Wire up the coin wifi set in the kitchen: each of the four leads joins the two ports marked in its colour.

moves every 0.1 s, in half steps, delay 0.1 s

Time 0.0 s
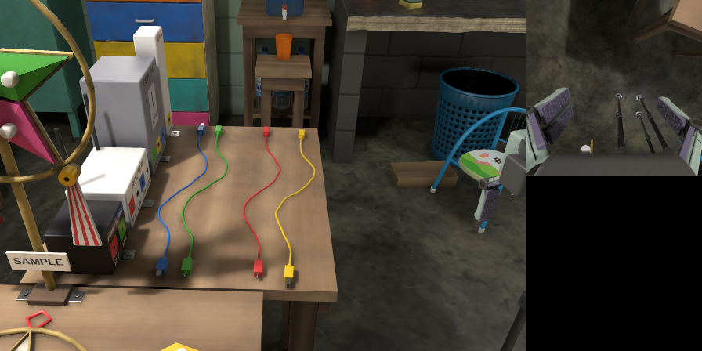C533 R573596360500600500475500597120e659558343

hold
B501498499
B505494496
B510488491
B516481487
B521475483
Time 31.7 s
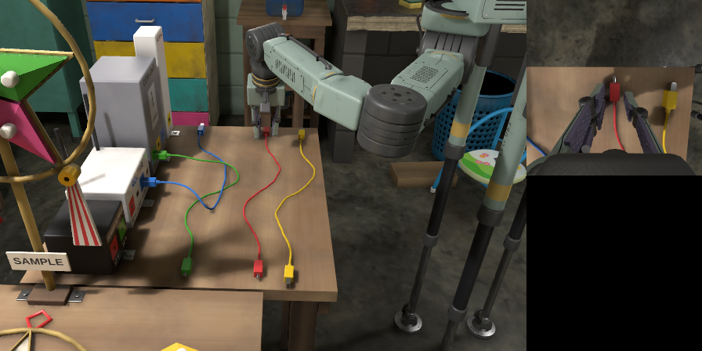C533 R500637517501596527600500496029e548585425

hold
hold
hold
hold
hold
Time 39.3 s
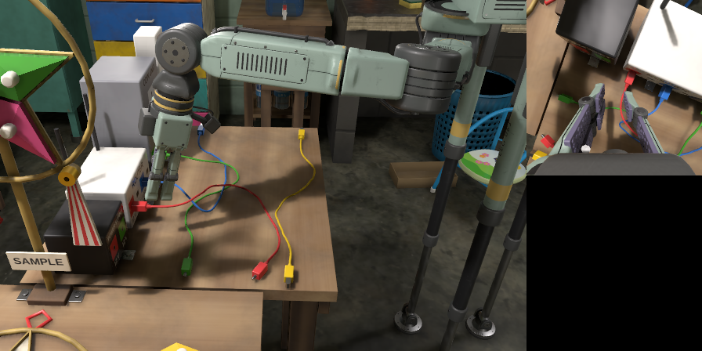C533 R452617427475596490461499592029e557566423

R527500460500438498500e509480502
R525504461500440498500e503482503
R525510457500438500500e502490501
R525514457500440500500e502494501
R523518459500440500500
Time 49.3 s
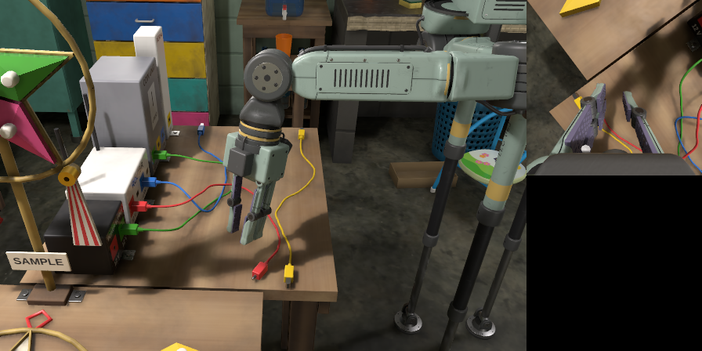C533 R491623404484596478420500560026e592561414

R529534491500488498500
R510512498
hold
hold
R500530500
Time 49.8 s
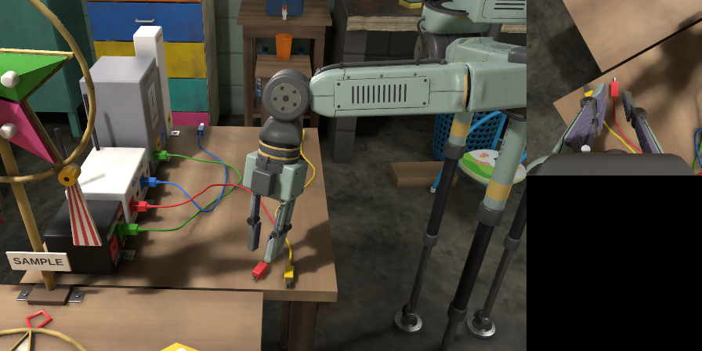C533 R498629402486596477414500552026e597563414

R500556500502502500500
R500550500
R500522500
hold
R500502500
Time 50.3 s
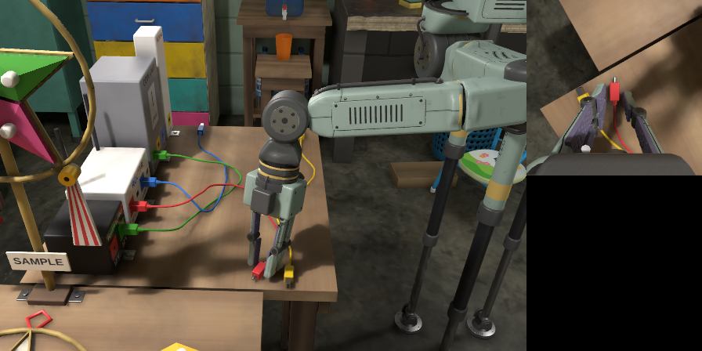C533 R498638402486596478415500552026e596568413

R500500500500500500474
R500500500
hold
hold
hold
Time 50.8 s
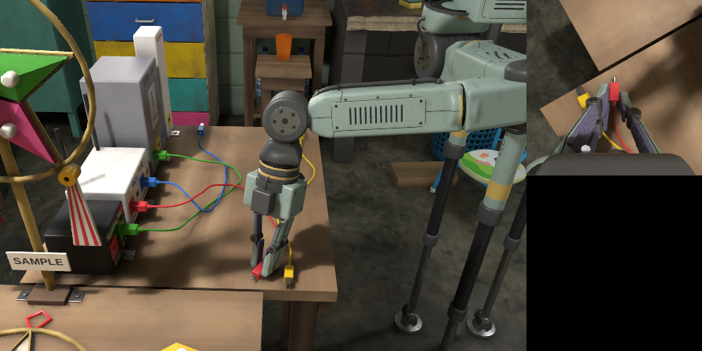C533 R498638402486596478415500552015e596568413

hold
hold
hold
hold
hold
R500482500500506500500
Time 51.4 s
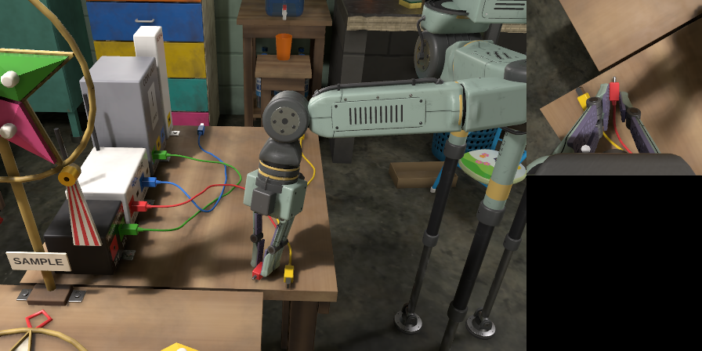C533 R498638402486596478415500552014e596568413

R496462501500516500500e505478505
R480438501500526500500e493474506
R457424500500536500500e477476506
R437432503500546500500e458486504
R423448504498554500500e443498504
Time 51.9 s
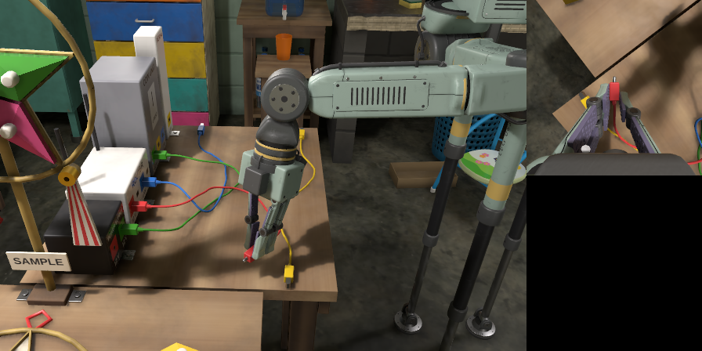C533 R494626402483597480425500566014e595564414

R415468504498556500500e433510504
R410482503498556500500e425518506
R404494503500558500500e418524510
R406508502499556502500e415528513
R412526503499552502500e417534516
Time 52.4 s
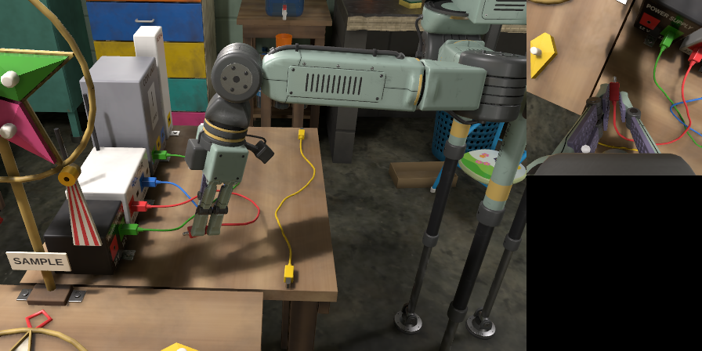C533 R472618403476597491466500594014e576566415

R420540503499544502500e422540519
R431550502498534500500e427538522
R443550502498524500500e444532522
R465532500
R487514499499504502500
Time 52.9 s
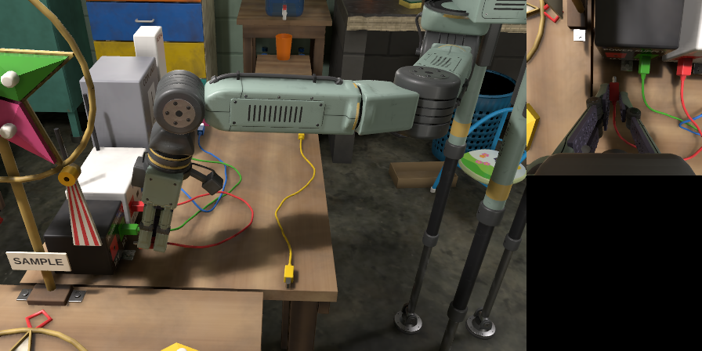C533 R452628404474597501502500600014e556575421

hold
hold
hold
hold
R488500501
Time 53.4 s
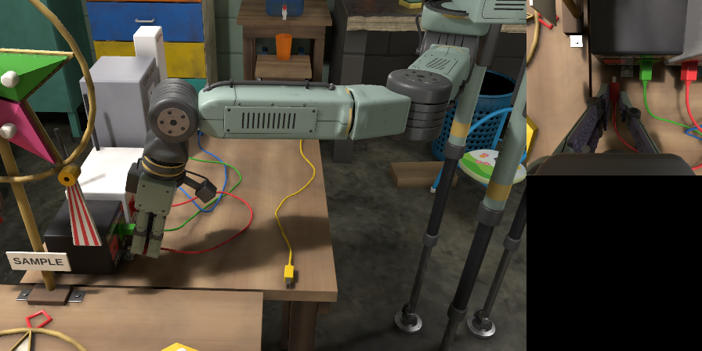C533 R450629404473596500504501600014e555576421

R476500502502498500500
R474502502
R480500501
R484498502
R486498501
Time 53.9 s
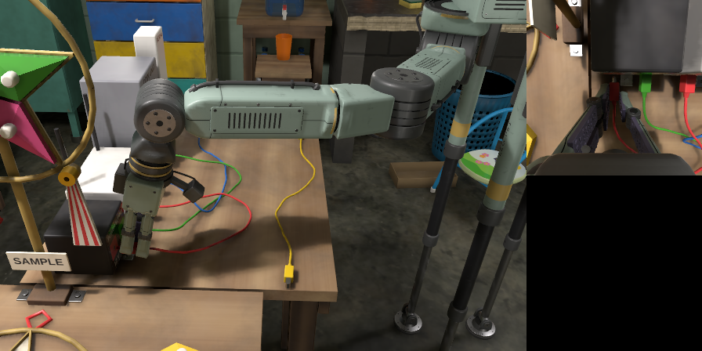C533 R445630404474596501503500600014e550577424

R490500500
hold
R496500501
hold
hold
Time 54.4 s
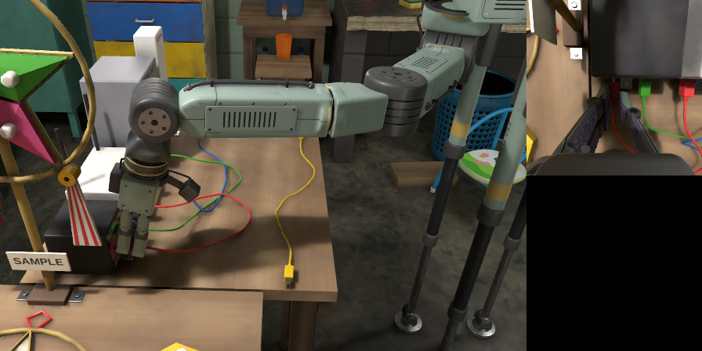C533 R444630404474597501503500600014e547577426

R488500501
R480502501499500504500
R473502500499500506500
R471502501500500510500
R473502500
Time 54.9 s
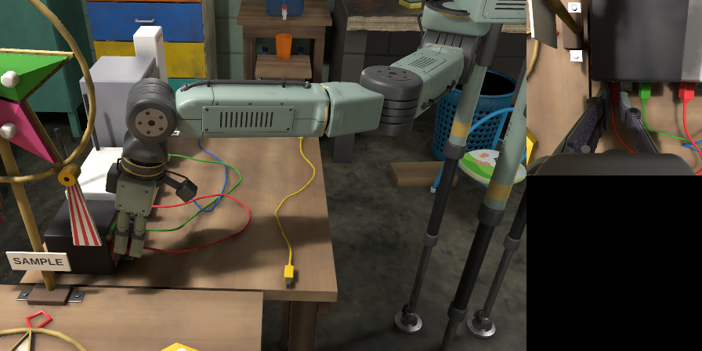C533 R443630404474596502504499600014e546578427

R480502501
hold
R482502500
R490500500497500503500
R496500501498500500500
R498500500
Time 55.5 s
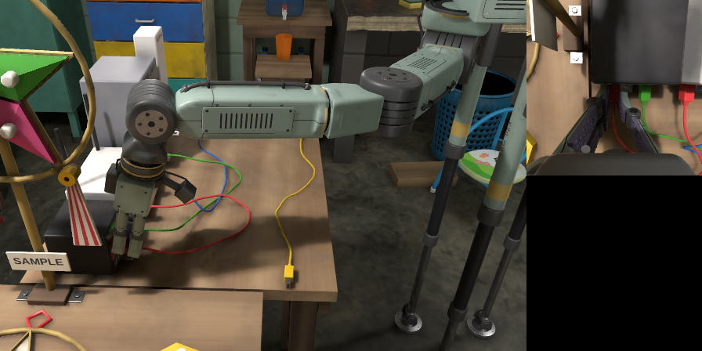C533 R442630404473596501503500600014e546578427

hold
hold
R498500500500500500500
R500500500500500500515
R502500500
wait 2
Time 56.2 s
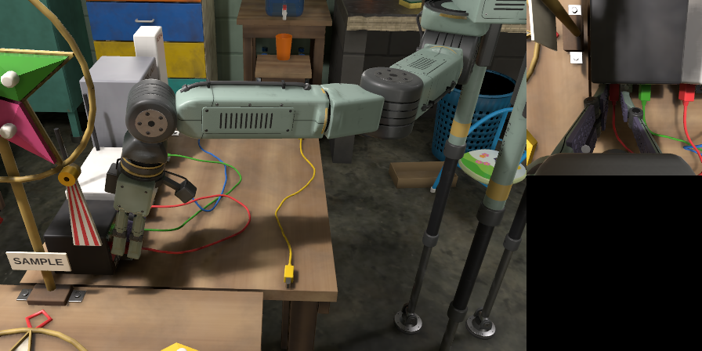C533 R443630404473596501504500600023e546578426

hold
hold
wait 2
R506476501500504500500e506482499
R513454503500510500500e507470496
R523446519500518500500
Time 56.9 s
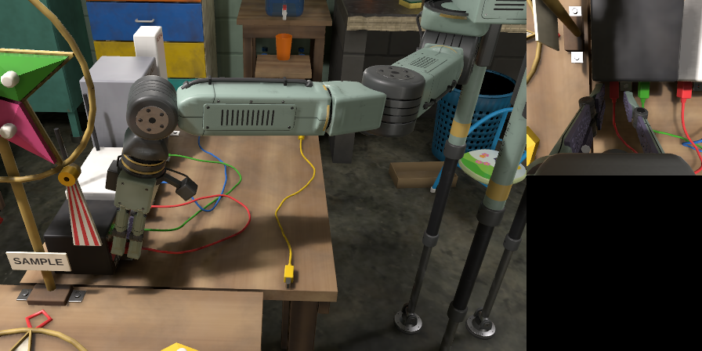C533 R443627404473596501505500600029e547577426

R529454542500526498500
R530466563500532498500
R529474575500536500500
R525482586502540500500e524494488
R520488592502540500500e517490494
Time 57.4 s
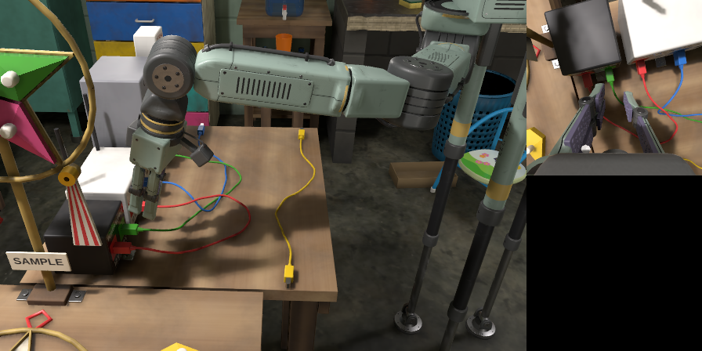C533 R451617418474596508531501595029e554572422

R516492601501540498500
R514494601500540498500
R511496604502540500500e493500504
R510498609502540500500
R510500609502538500500
